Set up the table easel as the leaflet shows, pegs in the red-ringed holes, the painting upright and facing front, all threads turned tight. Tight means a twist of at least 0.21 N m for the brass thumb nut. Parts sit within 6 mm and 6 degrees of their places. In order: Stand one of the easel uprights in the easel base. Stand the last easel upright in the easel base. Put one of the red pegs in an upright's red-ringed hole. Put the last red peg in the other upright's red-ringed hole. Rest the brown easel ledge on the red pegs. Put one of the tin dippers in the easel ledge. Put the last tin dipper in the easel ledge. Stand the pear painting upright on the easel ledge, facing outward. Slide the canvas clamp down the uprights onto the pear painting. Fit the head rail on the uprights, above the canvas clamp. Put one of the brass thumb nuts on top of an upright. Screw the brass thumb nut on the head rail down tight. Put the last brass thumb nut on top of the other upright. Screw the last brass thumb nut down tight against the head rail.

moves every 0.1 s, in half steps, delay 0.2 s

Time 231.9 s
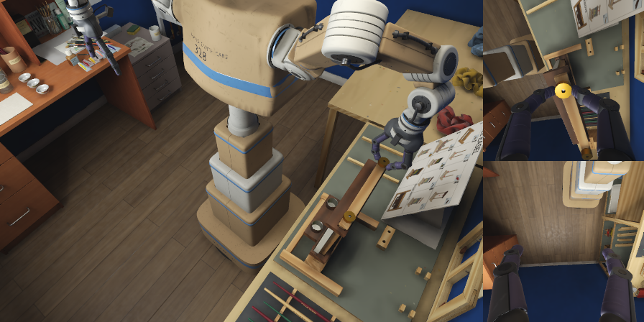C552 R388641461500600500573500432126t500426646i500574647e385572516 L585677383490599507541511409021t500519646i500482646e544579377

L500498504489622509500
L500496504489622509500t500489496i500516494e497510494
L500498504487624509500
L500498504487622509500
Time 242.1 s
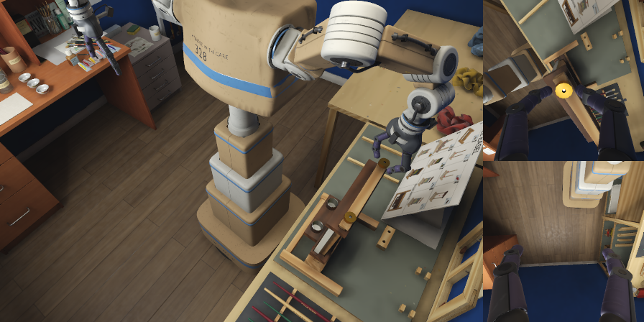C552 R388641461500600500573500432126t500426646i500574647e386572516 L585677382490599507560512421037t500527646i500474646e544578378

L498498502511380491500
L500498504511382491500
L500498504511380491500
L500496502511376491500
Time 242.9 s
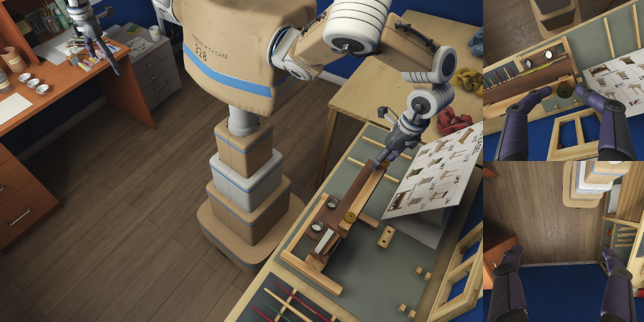C552 R388642461500600500573500432126t500426646i500574647e386572516 L585677382490599507570502572037t500527646i500474646e546573383

L500498502508428495500
L500496504502468498500
hold
hold
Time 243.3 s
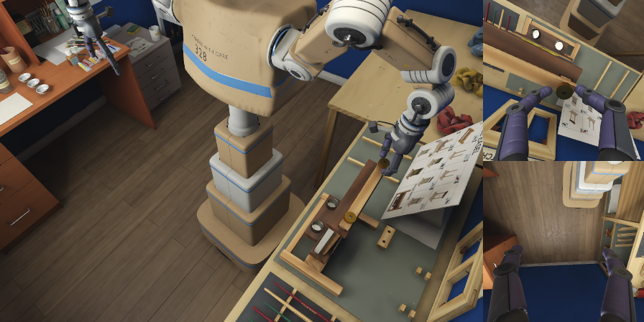C552 R388641461500600500573500432126t500426646i500574647e386572516 L585677382490599508513494599037t500527646i500474646e546572384

L500498504498530502500t500496500i500504500
L502498504496552504500e502502498
L502496504496540504500t500496500i500504500
L502496504t500496500i500504500
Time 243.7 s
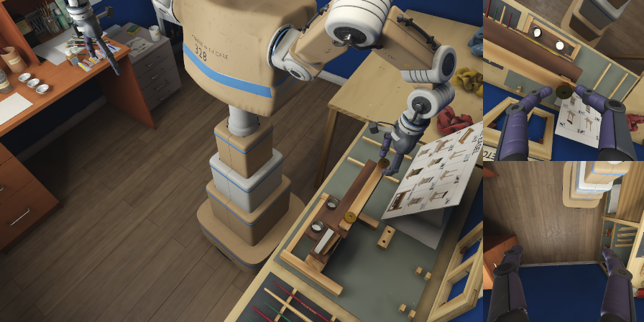C552 R388641461500600500573500432126t500426646i500574647e386572516 L585677382490599507518494598036t500526646i500474646e546573384

Lt500496500i500504500
L500498504498508500500t500499500i500502500
L498498502494548503500t500495498i500509497
L498496502491588507500t500490496i500516494
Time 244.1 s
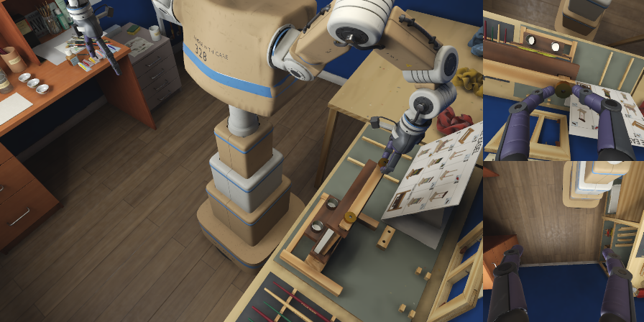C552 R388641461500600500573500432126t500426646i500574647e386572516 L586677382490599508536497593026t500521646i500479646e547573384

L500496504489612509500t500488495i500518493
L500496504489616509500t500488496
L500496504487618507500
L500496504487618507500
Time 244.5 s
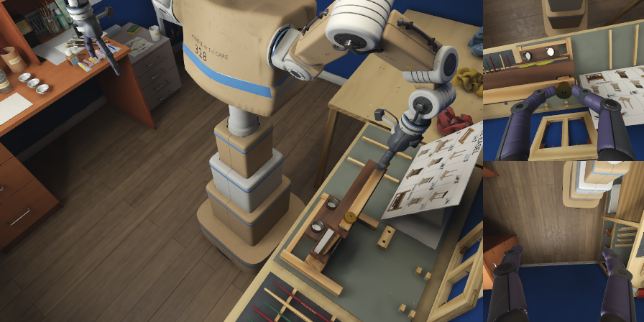C552 R388642461500600500573500432126t500426646i500574647e386572516 L585677382490599508583504556021t500520645i500482645e546575381

L499496506489618509500i500516494
L499496506489616509500e495508492
L500496504489616509500
L500496504487616509500
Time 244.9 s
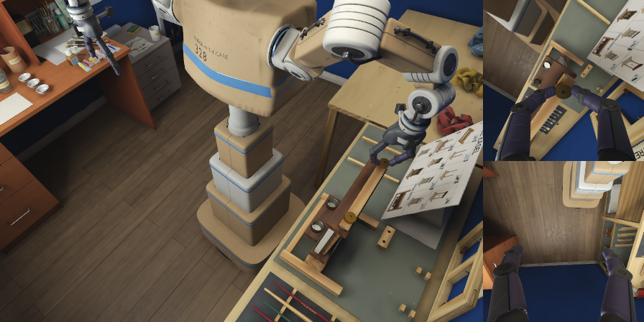C552 R388641461500600500573500432126t500426646i500574647e386572516 L585677382490599508596512476021t500519645i500482645e544577379

L500496504487618509500
L500496504487616509500
L500496504489618507500
L500496504489616507500e495508492
